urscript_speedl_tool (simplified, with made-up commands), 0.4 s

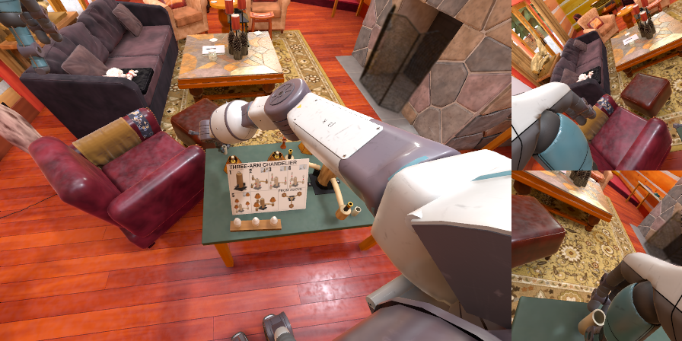R -170 806 743, 1 100 -1, 35 0 94, 19, tips 21 38 153, 33 78 154, 9 78 154. L -410 176 425, 0 100 0, 41 0 -91, 119, tips 22 14 152, 30 -130 154, 6 -130 154. Base. Camera 1511, 0 81 59, 100 0 0

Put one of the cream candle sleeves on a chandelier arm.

right: speedl(in_tool([-0.001, -0.001, 0.002, 0.00, 0.00, 0.00]), a=5)
right: rq_move(219)
right: set_thumb([0.000, 0.014, -0.002])
right: set_index([0.002, -0.012, -0.002])
right: set_middle([-0.001, -0.012, -0.002])
left: speedl(in_tool([0.000, 0.000, 0.000, 0.00, 0.00, 0.00]), a=5)
left: rq_move(0)
left: set_thumb([0.000, 0.000, 0.000])
left: set_index([0.000, 0.000, 0.000])
left: set_middle([0.000, 0.000, 0.000])
set_base([0.000, 0.000, 0.000])
